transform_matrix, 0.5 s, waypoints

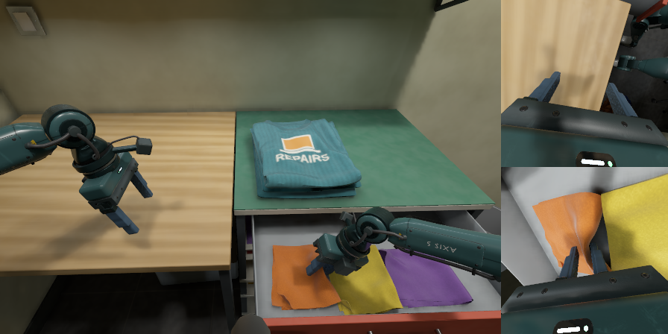R 419 -165 699, -1 42 -91, 0 -91 -42, 23. L 454 235 895, 0 -25 -97, -100 -2 0, 87. Base. Head 0 40. Camera 114 0 1296, 77 0 -64, 0 -100 0
right matrix: 1.000 0.003 -0.006 0.419 0.005 -0.906 0.424 -0.165 -0.004 -0.424 -0.906 0.699; gripper: 0.023
left matrix: 0.022 -1.000 0.004 0.454 -0.968 -0.023 -0.252 0.235 0.252 0.002 -0.968 0.895; gripper: 0.087
base: 0.000 0.000 0.000
head: 0.001 0.698

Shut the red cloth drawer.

right matrix: 1.000 0.005 -0.003 0.418 0.006 -0.923 0.385 -0.168 -0.001 -0.385 -0.923 0.703; gripper: 0.026
left matrix: 0.022 -1.000 0.004 0.454 -0.967 -0.023 -0.252 0.235 0.252 0.002 -0.968 0.895
head: 0.000 0.696
